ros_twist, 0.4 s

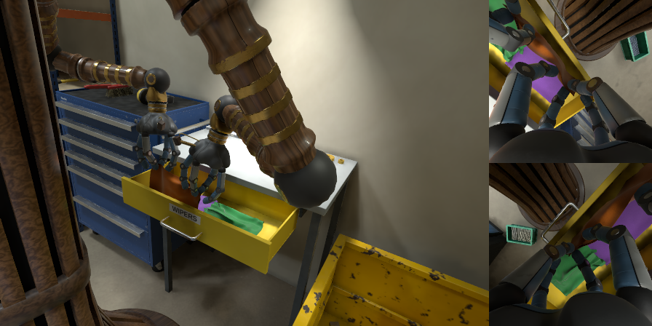R 355 17 864, -29 13 -95, 94 21 -26, 0, tips 0 -2 178, 45 0 179, 0 17 176, -45 0 179. L 317 191 899, -16 -19 -97, -91 -35 22, 0, tips 0 5 176, 45 0 179, 0 -14 176, -45 0 179. Base. Camera -140 -637 1342, 67 62 -41, 70 -71 8

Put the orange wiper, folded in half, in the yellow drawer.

right_twist: {linear: {x: 0.038, y: 0.009, z: -0.023}, angular: {x: -0.01, y: -0.05, z: -0.01}}
right_gripper: {position: 0.000}
right_thumb: {thumb_x: 0.000, thumb_y: 0.000, thumb_z: 0.000}
right_index: {index_x: 0.000, index_y: 0.000, index_z: 0.000}
right_middle: {middle_x: 0.000, middle_y: 0.000, middle_z: 0.000}
right_ring: {ring_x: 0.000, ring_y: 0.000, ring_z: 0.000}
left_twist: {linear: {x: 0.038, y: 0.008, z: -0.027}, angular: {x: 0.02, y: -0.06, z: 0.00}}
left_gripper: {position: 0.000}
left_thumb: {thumb_x: 0.000, thumb_y: 0.000, thumb_z: 0.000}
left_index: {index_x: 0.000, index_y: 0.000, index_z: 0.000}
left_middle: {middle_x: 0.000, middle_y: 0.000, middle_z: 0.000}
left_ring: {ring_x: 0.000, ring_y: 0.000, ring_z: 0.000}
cmd_vel: {linear: {x: 0.000, y: 0.000}, angular: {z: 0.000}}
